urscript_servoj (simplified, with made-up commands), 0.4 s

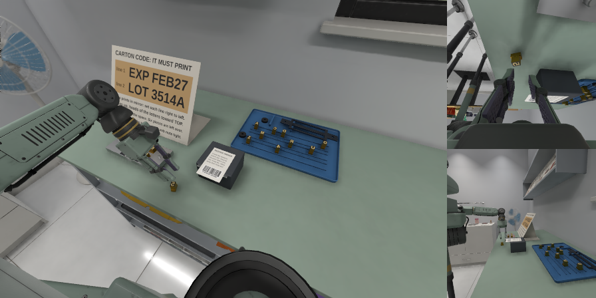R joints -115 109 91 105 38 90 100, 468 285 899, 2 -55 -83, 100 3 0, 28. Torso joints 589. Base. Head 21 46. Camera 231 28 1319, 64 24 -73, 35 -94 0
servoj([-2.0014, 1.9101, 1.5797, 1.8388, 0.6658, 1.5745, 1.7506])
rq_move(196)
set_torso([0.589])
set_base([0.000, 0.000, 0.0000])
set_head([0.3600, 0.8113])

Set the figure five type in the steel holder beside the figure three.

servoj([-2.0537, 1.9066, 1.4280, 2.0261, 0.9287, 1.5253, 1.5079])
rq_move(205)
